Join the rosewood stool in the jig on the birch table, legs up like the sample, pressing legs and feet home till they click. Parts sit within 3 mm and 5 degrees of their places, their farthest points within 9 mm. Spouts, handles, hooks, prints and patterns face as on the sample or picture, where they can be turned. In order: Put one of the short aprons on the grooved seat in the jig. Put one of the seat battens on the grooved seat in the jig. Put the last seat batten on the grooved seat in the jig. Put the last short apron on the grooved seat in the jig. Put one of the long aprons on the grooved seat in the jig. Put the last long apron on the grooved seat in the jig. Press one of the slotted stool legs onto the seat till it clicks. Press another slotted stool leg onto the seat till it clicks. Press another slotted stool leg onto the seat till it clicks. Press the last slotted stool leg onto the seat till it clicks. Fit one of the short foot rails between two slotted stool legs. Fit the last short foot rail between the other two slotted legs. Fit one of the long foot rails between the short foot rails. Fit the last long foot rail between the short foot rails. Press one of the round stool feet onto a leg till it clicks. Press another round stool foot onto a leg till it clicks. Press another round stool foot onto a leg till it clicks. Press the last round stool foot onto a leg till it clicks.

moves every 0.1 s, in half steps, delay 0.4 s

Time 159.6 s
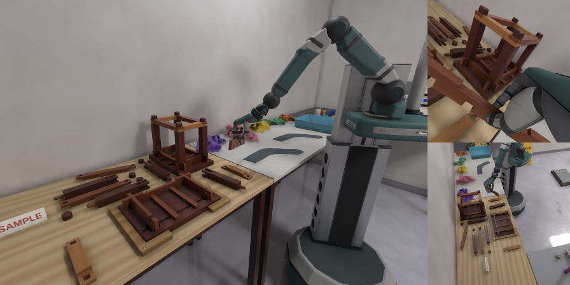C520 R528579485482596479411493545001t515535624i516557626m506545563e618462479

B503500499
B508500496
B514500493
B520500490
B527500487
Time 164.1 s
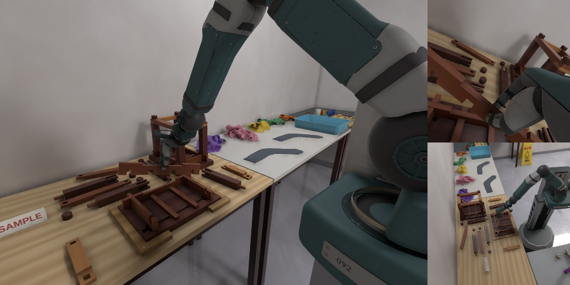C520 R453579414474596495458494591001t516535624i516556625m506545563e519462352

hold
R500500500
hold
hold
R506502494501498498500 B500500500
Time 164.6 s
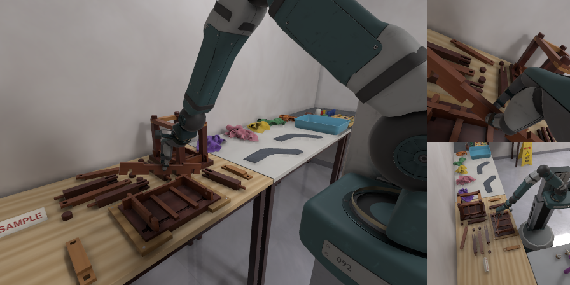C520 R453579415474596495458494591001t516535624i516557626m506545563e519462353

R510504487502496497500
R519508476504492493500
R527512467507486492500
R536518456510482487500
R540522449511478486500
R541524448512476484500
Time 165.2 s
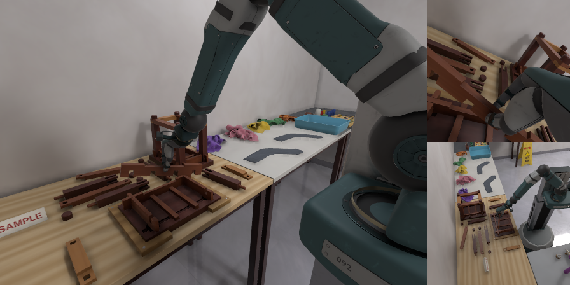C520 R455580413475597495457494590001t516535624i516557626m506545563e519462352

R540526449512476484500
R537528454509478485500
R530528462507484488500
R519524476504490493500
R509518489
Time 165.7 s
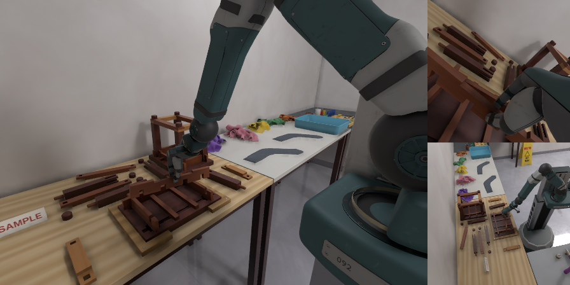C520 R465586402487599501440491580001t516535624i516557626m506545563e521459350

R502510497
hold
hold
hold
R498500499
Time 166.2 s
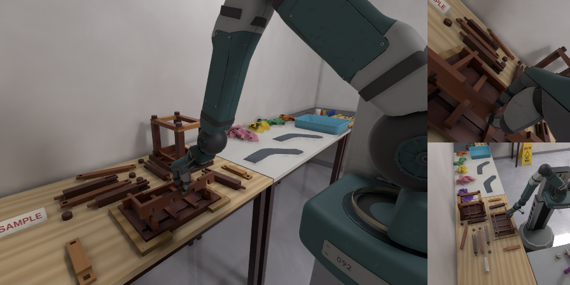C520 R471592395494600505432492573001t516535624i516557626m506545563e520460350

R498502496
R498508496
R498510496
R497512498500500500500
R498512499
R500512500
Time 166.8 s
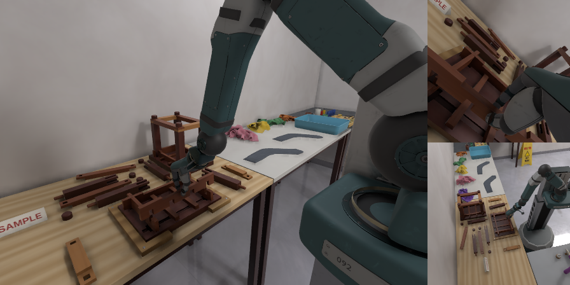C520 R470592395494600505432492573001t516535624i516557626m506545563e519460350

R500510500
hold
R500504500
hold
hold
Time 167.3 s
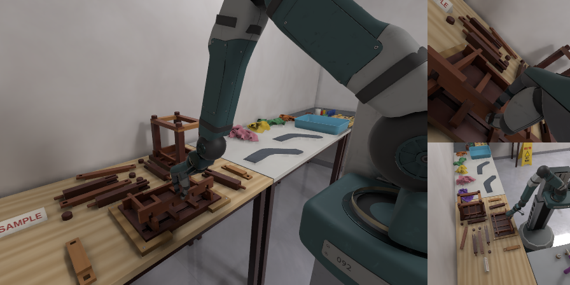C520 R470595394494600505432492573001t516535624i516557626m506545563e517462351

R500506500
R502510501
R502514501
R500518500
R500516500
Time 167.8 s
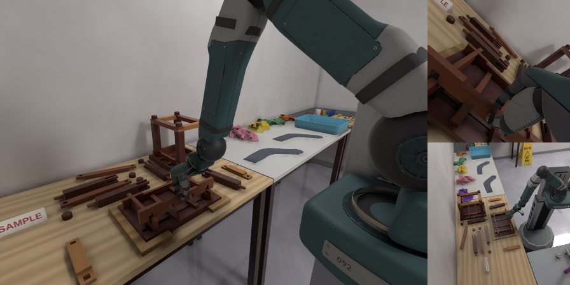C520 R470596394494600505432492573001t516535624i516557626m506545563e517463352

R502512501
R503508502
R503506502
R505506503500502500500
R505506503
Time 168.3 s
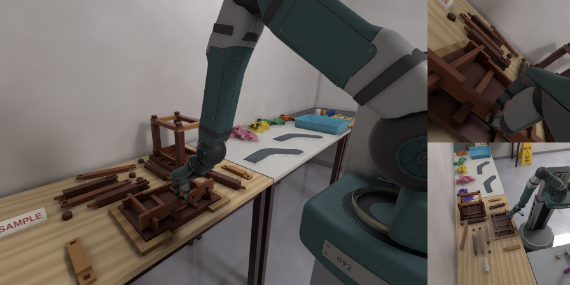C520 R470599394494600505432492573001t516535624i516557626m506545563e516465353

R502506501
R500506500
R500506500
R500508500
hold
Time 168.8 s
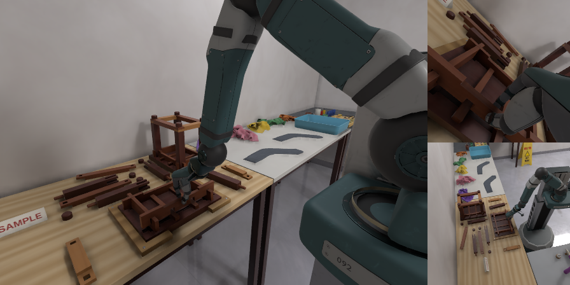C520 R471600395494600505432492573001t516535624i516557626m506545563e515466354

Rt500512496i502487495
hold
hold
R500504500
R500506500
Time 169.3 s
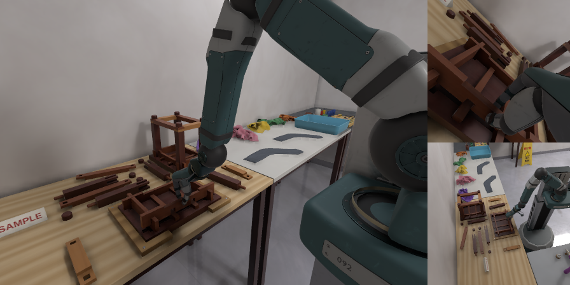C520 R471601395494600505432492573001t515535624i516557626m506545563e515467355

R499508497
hold
R501508498
hold
R500508500
R498508499
R498510499
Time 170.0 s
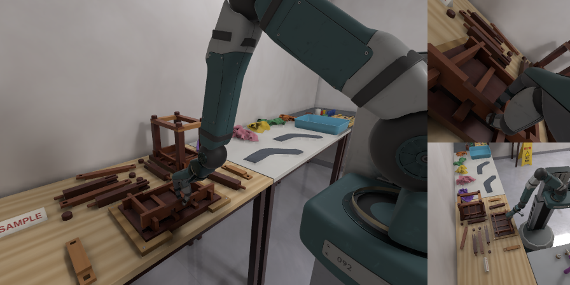C520 R471601395493600505432492573001t515535624i516557626m506545563e515467355

hold
hold
hold
R500500500
hold
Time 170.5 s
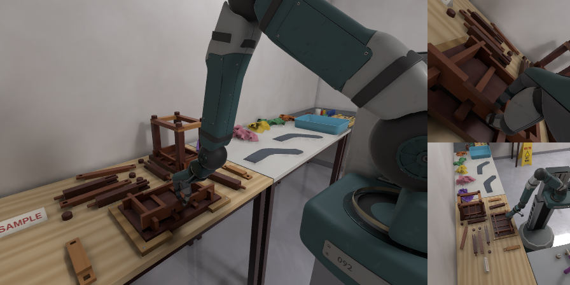C520 R471602395494600505432492573001t515535623i516557626m506545563e514468355

Rt502514495i503484494
Rt503522491i505477489
Rt503524490i505475488
R500502500
R501506498
R500510500
R500510500
R500510500
R501508498
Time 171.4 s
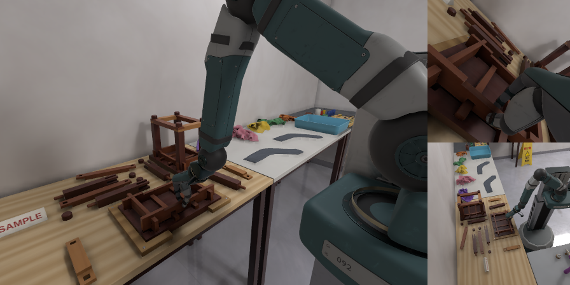C520 R471603395494600505432492573000t515536623i516556625m506545563e514469356

R501510498
hold
hold
hold
R500504500t502521492i504477490
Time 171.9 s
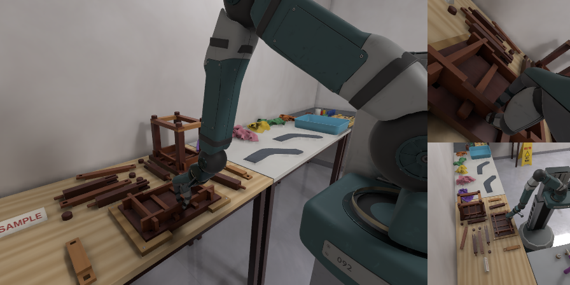C520 R471605395494600505432492573000t515536623i516556625m506545563e513470356

R500500500t502515495i503483494
Rt501505498i501494498
Rt500499500i499501500
Rt499497500i499503500
Rt500495500i499505499
Rt500494500i499506499m500499505
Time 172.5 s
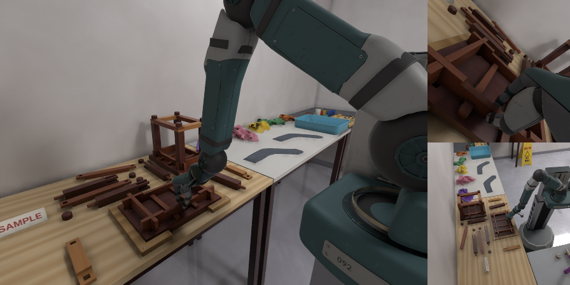C520 R471605395494600505432492573000t516536623i517557626m506545563e513470356

Rt500497501m500499504
Rm500499508
R500498500m500500504
R500490500m500501504
R498480499t500494500i500506500m500500502
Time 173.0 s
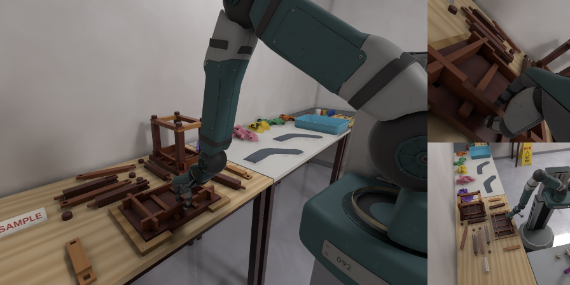C520 R471605395494600505432492573009t515530624i515563625m506544565e513470357

R493464500t500488500i500511500m500500502
R484454504500498500500t500489500m500500502
R463458511497498501500m500500502
R449472516m500500502
R452486513497500501500
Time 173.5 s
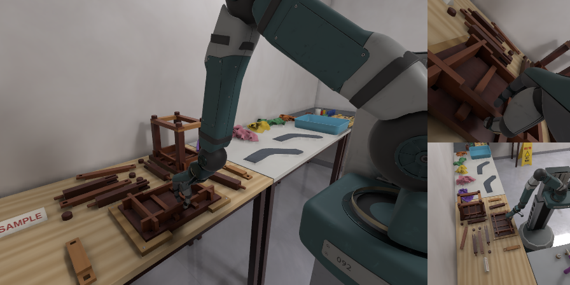C520 R471602395494600505432492573014t515527625i515568625m507544571e514469356

R469494509497500501500
R485498502
hold
hold
hold
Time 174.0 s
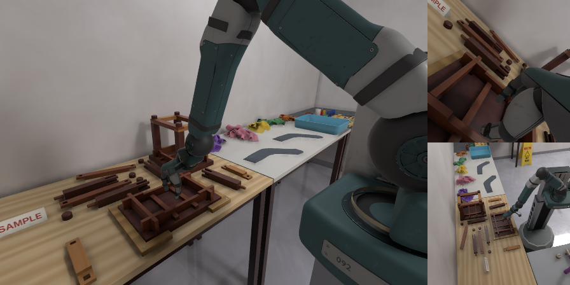C520 R461595398493600503431493572027t515518624i515576625m507544574e515465352

B501500499
B506500490
R500500500 B514500477
R500500500 B518500470
B514500478
R500500500
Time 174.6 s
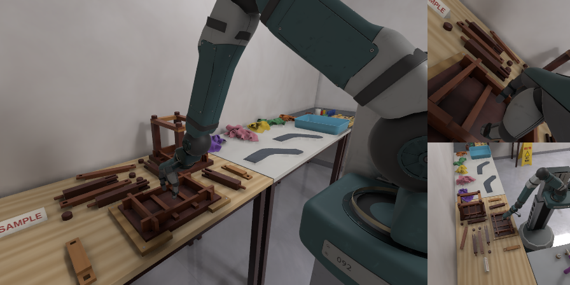C520 R460594398493600502432494573027t515518625i515576625m507544574e514465352

hold
hold
hold
hold
hold
